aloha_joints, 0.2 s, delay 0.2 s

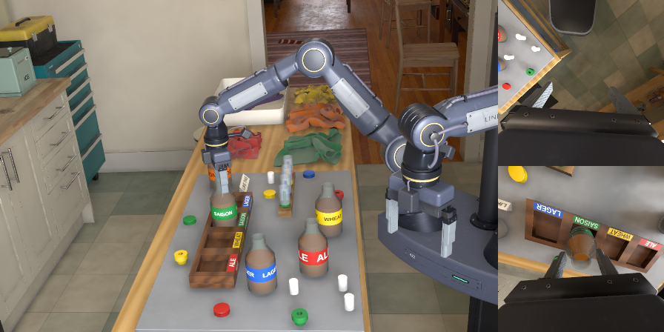R joints 40 26 -9 74 -10 65 -23, 376 -597 1030, 0 0 -100, 38 92 0, 58. L joints -23 18 3 88 -19 83 30, 429 119 1189, 0 0 -100, 0 100 0, 110. Torso joints 585. Base. Camera 1246 708 1829, -54 -72 -43, -77 63 -9
[-0.397, 0.320, 0.050, 1.540, -0.333, 1.447, 0.515, 1.00, 0.702, 0.460, -0.165, 1.296, -0.172, 1.133, -0.394, 0.52, 0.585, 0.000, 0.000, 0.000]

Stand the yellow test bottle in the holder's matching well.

[-0.397, 0.319, 0.050, 1.540, -0.333, 1.447, 0.515, 1.00, 0.634, 0.267, -0.181, 1.448, -0.220, 1.214, -0.323, 0.52, 0.585, 0.000, 0.000, 0.001]
